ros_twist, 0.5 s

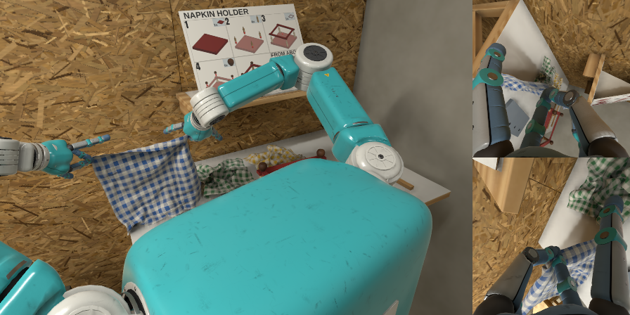R 515 -116 248, 77 -13 -63, -52 45 -73, 0, tips 0 2 121, 83 0 119, 0 7 128, -75 0 122. L 569 165 247, 47 -73 -49, 80 12 59, 0, tips 0 0 123, 76 0 122, 0 -5 127, -82 0 119. Base. Camera -207 231 603, 72 -50 -49, -59 -81 -4

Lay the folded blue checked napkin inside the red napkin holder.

right_twist: {linear: {x: 0.065, y: -0.012, z: -0.058}, angular: {x: 0.04, y: -0.15, z: -0.06}}
right_gripper: {position: 0.000}
right_thumb: {thumb_x: 0.000, thumb_y: 0.000, thumb_z: 0.000}
right_index: {index_x: 0.000, index_y: 0.000, index_z: 0.000}
right_middle: {middle_x: 0.000, middle_y: 0.000, middle_z: 0.000}
right_ring: {ring_x: 0.000, ring_y: 0.000, ring_z: 0.000}
left_twist: {linear: {x: 0.066, y: -0.011, z: -0.059}, angular: {x: 0.08, y: -0.14, z: 0.09}}
left_gripper: {position: 0.000}
left_thumb: {thumb_x: 0.000, thumb_y: 0.000, thumb_z: 0.000}
left_index: {index_x: 0.000, index_y: 0.000, index_z: 0.000}
left_middle: {middle_x: 0.000, middle_y: 0.000, middle_z: 0.000}
left_ring: {ring_x: 0.000, ring_y: 0.000, ring_z: 0.000}
cmd_vel: {linear: {x: 0.000, y: 0.000}, angular: {z: 0.000}}
